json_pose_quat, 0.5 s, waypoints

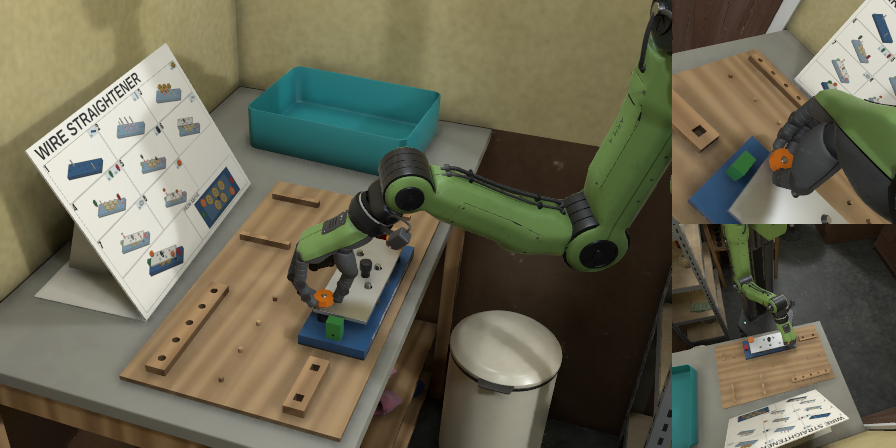R 500 -219 71, 0 -2 -100, 98 -19 0, 20, tips 10 28 124, 24 62 125, 7 64 125, -10 43 55. Base. Camera 569 703 808, -8 -83 -55, -100 8 2
{"arm": {"position": [0.500, -0.219, 0.071], "rotation": [0.008, 0.771, 0.637, -0.009], "gripper": 0.020, "thumb": [0.010, 0.028, 0.124], "index": [0.024, 0.062, 0.125], "middle": [0.007, 0.064, 0.125], "ring": [-0.010, 0.043, 0.055]}, "base": [0.000, 0.000, 0.000]}

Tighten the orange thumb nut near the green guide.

{"arm": {"position": [0.499, -0.222, 0.072], "rotation": [-0.011, 0.804, 0.595, 0.018], "gripper": 0.005, "thumb": [0.022, 0.063, 0.109], "index": [0.021, 0.046, 0.119], "middle": [0.005, 0.047, 0.117], "ring": [-0.010, 0.042, 0.056]}}
